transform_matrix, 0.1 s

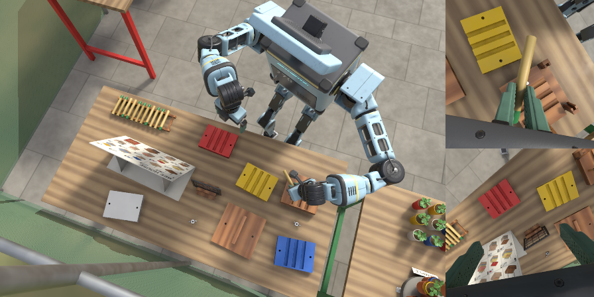R 488 -30 446, 0 0 -100, 0 100 0, 110. L 457 304 210, -13 -37 -92, -93 36 -2, 14. Base. Camera 851 317 1540, -22 -25 -94, -68 73 -3
right matrix: -1.000 -0.002 0.001 0.488 -0.002 1.000 -0.004 -0.030 -0.001 -0.004 -1.000 0.446; gripper: 0.110
left matrix: -0.340 -0.932 -0.129 0.457 -0.855 0.363 -0.370 0.304 0.392 -0.015 -0.920 0.210; gripper: 0.014
base: 0.000 0.000 0.000

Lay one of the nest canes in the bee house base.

right matrix: -1.000 -0.001 0.001 0.488 -0.001 1.000 -0.004 -0.030 -0.001 -0.004 -1.000 0.446
left matrix: -0.622 -0.745 -0.240 0.441 -0.691 0.667 -0.280 0.332 0.369 -0.008 -0.929 0.210; gripper: 0.000
